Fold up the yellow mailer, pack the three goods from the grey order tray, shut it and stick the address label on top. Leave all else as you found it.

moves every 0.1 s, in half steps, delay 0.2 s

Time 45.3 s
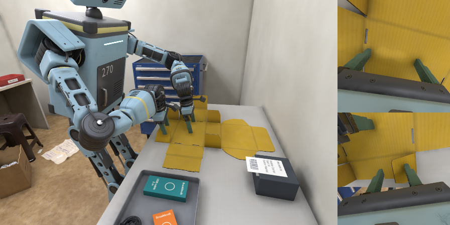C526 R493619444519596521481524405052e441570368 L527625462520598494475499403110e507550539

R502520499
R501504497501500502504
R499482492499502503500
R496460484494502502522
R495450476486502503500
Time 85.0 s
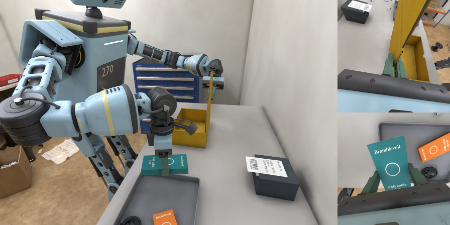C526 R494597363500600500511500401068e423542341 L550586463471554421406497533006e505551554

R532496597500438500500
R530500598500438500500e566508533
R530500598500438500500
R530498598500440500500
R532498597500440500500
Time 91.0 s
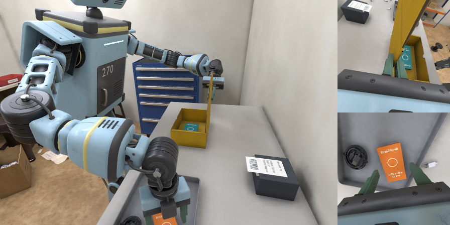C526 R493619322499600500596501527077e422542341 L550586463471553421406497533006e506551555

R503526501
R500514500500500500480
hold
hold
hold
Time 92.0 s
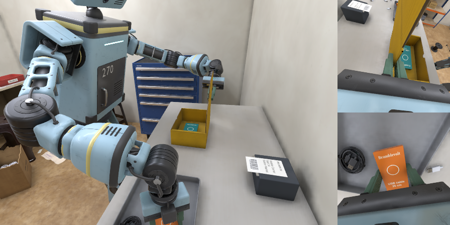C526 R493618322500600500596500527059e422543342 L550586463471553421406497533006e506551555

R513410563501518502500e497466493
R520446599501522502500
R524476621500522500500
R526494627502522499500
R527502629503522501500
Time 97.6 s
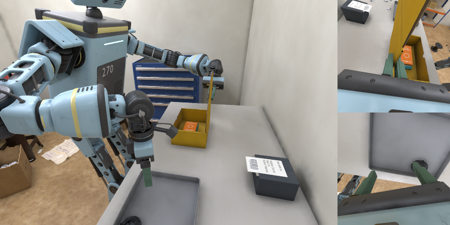C526 R477599346500600500506500400092e400532335 L550586463471553421406497533006e506550555

R467560423500548500500
R479588450500532500500e503512501
R492566478498516501500
R500524494
hold
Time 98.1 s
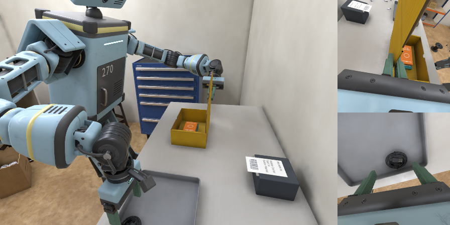C526 R467613326499600500463500407092e396532335 L550586463471553421406497533006e506551555

hold
hold
R496526501
R491550504
R493554503
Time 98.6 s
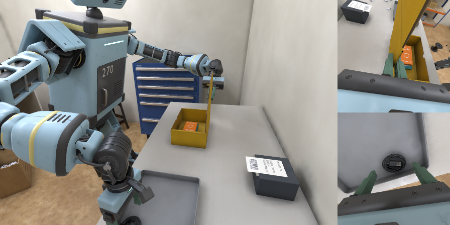C526 R467614326499600499462499407092e396532335 L550586463471553421406497533006e506551555

R498540501
R501526502
R500512500500500500467
hold
R500502500
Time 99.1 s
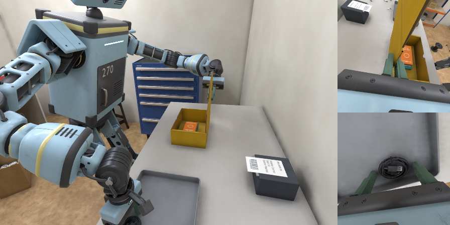C526 R466625326499600499463499407092e398536336 L550586463471553421406497533006e506551555

hold
R500492500
R500448500
R500396500500498500500
R503374507500484500500
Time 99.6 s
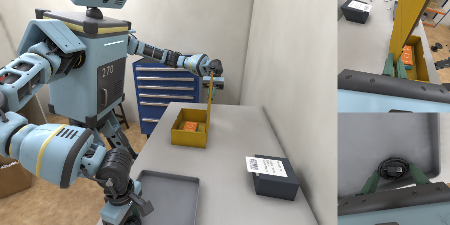C526 R466624326499600499463499407074e397534336 L550586463471553421406497533006e506551555

R508382521500468500500
R523410551501454502500
R537442580501444502500
R549474601501438502500
R551492607500438500500
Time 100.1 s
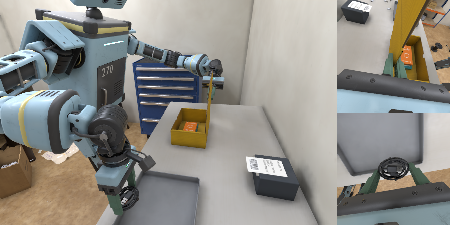C526 R470596334500600499488499401073e395528335 L549586463471553421406497533006e506551555

R552498609500440500500e567532509
R552498609500440500500e573530513
R552500609500440500500e580534519
R550502610500440500500e584536524
R552500609500440500500e588532531
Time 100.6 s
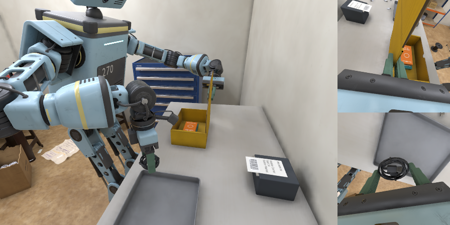C526 R483593363500600499544499410073e413537338 L550586463471553421406497533006e506550555

R552500609500438500500
R552500609502438499500
R550500610502440499500
R552498609500446500500
R552500611500454500500
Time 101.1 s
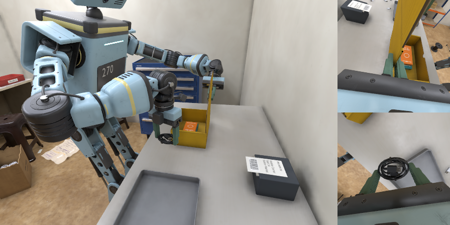C526 R497594392500600500585500448073e437544349 L550586463471553421406497533006e506551555

R555500612500472500500
R554502614
R555504618e579502590
R553510619
R552524615
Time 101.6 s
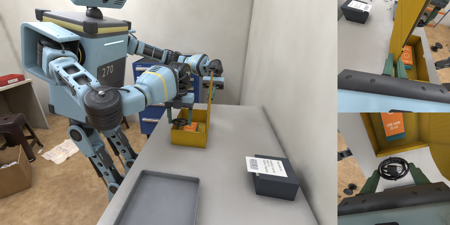C526 R511594422499600500596501474073e461547370 L550586463471554421406497533006e506551555

R545536603
R526528563
R510510522
R502502499
hold
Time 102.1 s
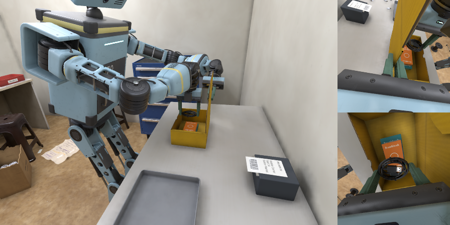C526 R522600447499600499596500473073e471549390 L550586463471554421406497533006e506551555

hold
hold
R502540499
R504576499
R504580499
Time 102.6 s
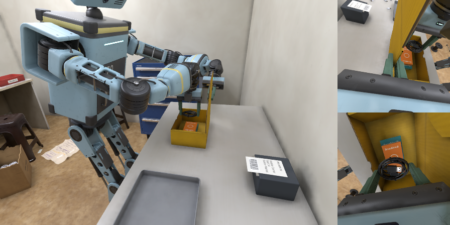C526 R522600446500600500596500473073e471549390 L550586463471554421406497533006e506551555

R504556499501500497514
R502530499
R502510499500500500500
hold
R499490498
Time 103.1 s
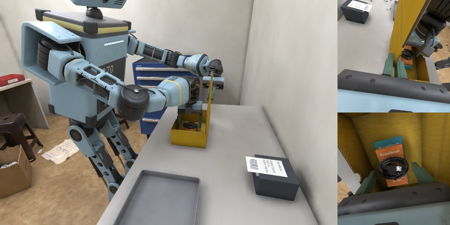C526 R523616446500600500596500473087e468556392 L550586463471554421406497533006e506551555

R494446489
R490400478501500497460e504456460
R488390451510498492460
R486412424520496486460
R483446397529494481460
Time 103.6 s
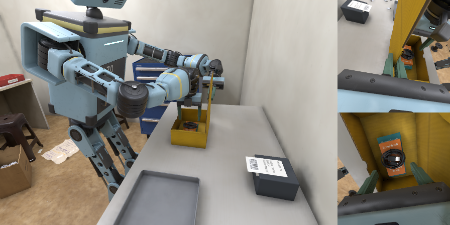C526 R521599441503600503597498474068e468549383 L550586463471553421406497533006e506550555

R484470384533492475460
R486482377537492473461 L496502501500500496500
R490484378539492473500 L494502500499500492500
R505484383539492473500 L492502501498500490500
R527484390538492471500 L493502503498500490500
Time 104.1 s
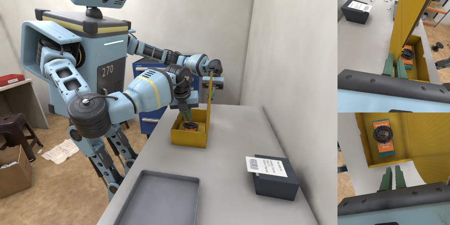C526 R517589411523591534596484477000e440550353 L549586463472554420405500533006e505551556

R567486417538492471500 L494502502498500490500
R600488454538492471500 L494502502499500492500
R597492519530494478500e557526543 L496502501498500494500
R568494573518496487500e554520542
R537496570508498493500
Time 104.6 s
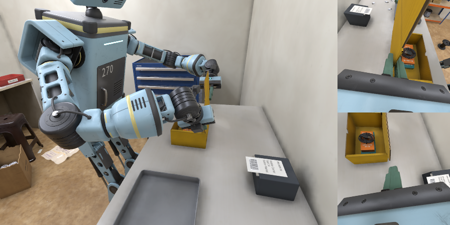C526 R535586395540567563592468475000e436554353 L547586464477554419406508532006e503552561

R512498532
hold
hold
R501502502
hold
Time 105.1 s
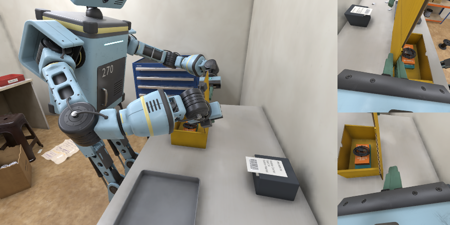C526 R539585404542563565591466475000e441556356 L547586464477554419406508532006e503552561

R484502504
R449504506
R428506514
R432508523
R448508537
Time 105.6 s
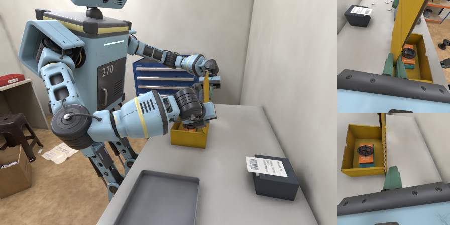C526 R531586405542563565591466475000e433557352 L547586464476554419406508533006e503552561

R463508548
R478508555 L504502500501496497500
R496506557 L503502501500496494500
R506508549 L498504501498496488500
R504510533 L491506504496496478500
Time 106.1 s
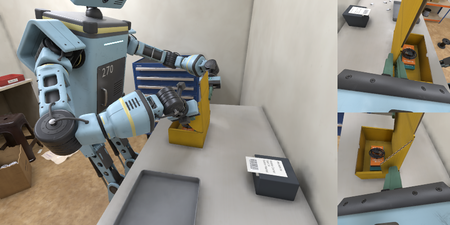C526 R522587417542563565591466475000e429559351 L546586464476554419406510534006e503553561

R493514515499500498500 L481508505493498469500
R485518510500500494500e483502496 L476512505491498465500
R481524507497500486500 L474514504490500463500
R482528504492500473500 L474516504490500461500
R485530506490500463500 L472520504490500461500
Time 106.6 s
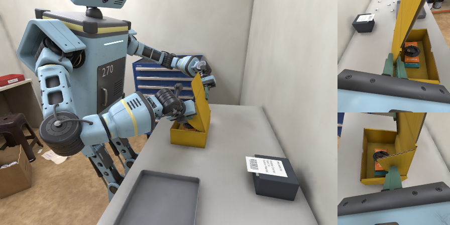C526 R520591422545562564589461475000e427560352 L542587466493551415412537530006e497556572

R487530505489500459500 L474522504490500461500
R489528504490500461500 L475522503490502463500e471518530
R492524501491500465500 L478522504492502467500
R496518500492500473500 L484518502495500474500
R498508501494500485500 L489512500498500488500
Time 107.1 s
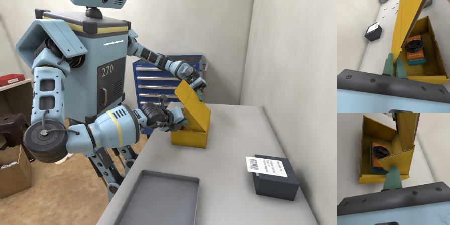C526 R516599423562550560572434480000e417565351 L537591467509543410430567525006e490561580

L496506500501502497500
hold
hold
R478466470498504505500
R458428445494508513500
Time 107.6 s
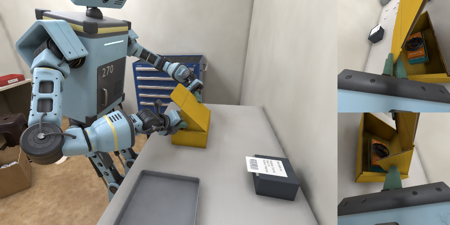C526 R515600423567546558566427482000e413567352 L535592468513540409436573523006e487563582

R462400456486512520500
R481390490483514528500
R496390525482518530500
R504404552480518531500
R512438583480518531500
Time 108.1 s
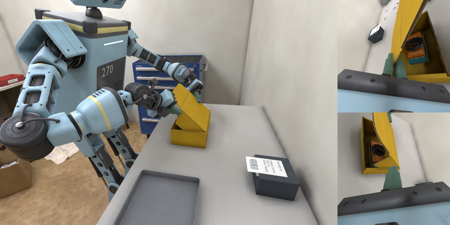C526 R509575418562564545577438481000e417556345 L535592467513540409436573523006e487563582

R517470609480520531500
R520492621479520529500
R519500623481518529500
R515510625485514523500
R508520617489510515500
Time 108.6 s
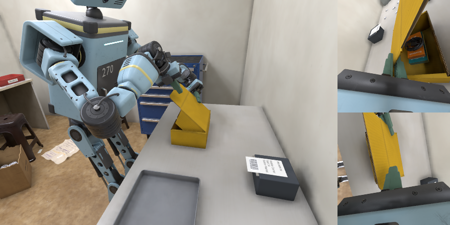C526 R513566442549584524587455477000e451555364 L535592467512540409436573523006e487563582

R486538578493504505500
R467550536496502495500
R466554511498500490500
R476556505498498488500
R490560502496498484500 L504498499498498501500
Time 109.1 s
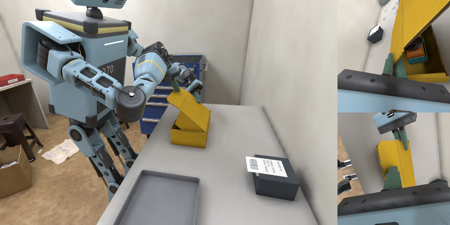C526 R509576463546588513587458475000e466558388 L534593468512541409437573525006e487563582

R500562500495500481500 L504500499497498499500
R509564496494500479500 L499502498496498495500
R517564494494498479500 L496504500495498491500
R522560492494498479500 L494506500494498489500
R522552492495500481500 L492508501493498488500
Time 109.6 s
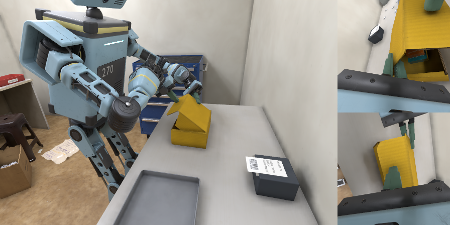C526 R510591463562578509577441478000e459565385 L534594468515538409442578523006e485564582

R517544494496500482500 L489510500493500486500
R509538496496500482500 L489510500492500484500
R501530497495500487500 L489512500493500481500
R496522500496500491500 L487514500493502481500
R497512499e497502497
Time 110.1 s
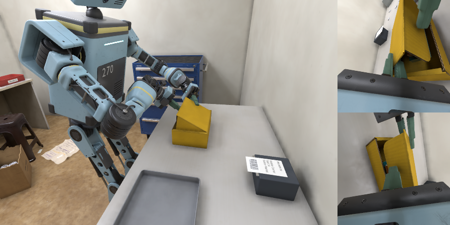C526 R512600463574567506567428481000e455569384 L533597468521531407454587518006e481568583

L493506498499502498500
hold
hold
R480476499503498514500 L490508497498502494500
R463448497507498529500 L490514497496502489500
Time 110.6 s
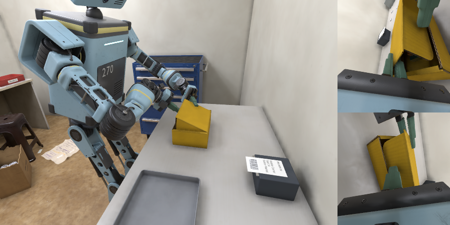C526 R511602463576565505565426482000e454570384 L533598469524527407461591516006e477572583

R474428488507500536500 L491514499498502490500
R498430477504502539500 L494512500500502496500
R533448464501504538500
R557478453501504536500
R553526459502502533500
